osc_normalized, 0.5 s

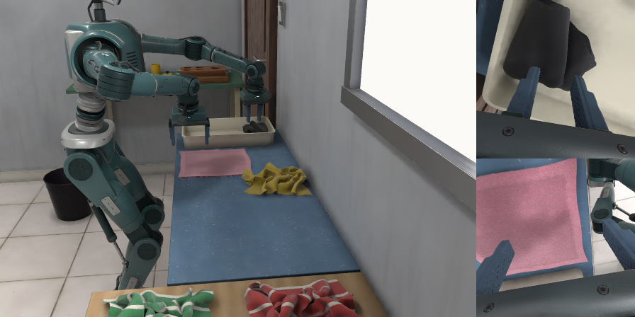R 315 -241 918, 0 26 -97, -100 2 1, 101. L 581 104 882, -3 16 -99, -97 -22 -1, 36. Base. Camera 315 -1718 1428, 10 93 -37, 99 -11 -2

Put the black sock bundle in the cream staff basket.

[0.000, 0.000, 0.000, 0.000, 0.000, 0.000, -0.83, -0.032, -0.018, -0.181, 0.016, 0.003, 0.028, 0.52, 0.000, 0.000, 0.000]
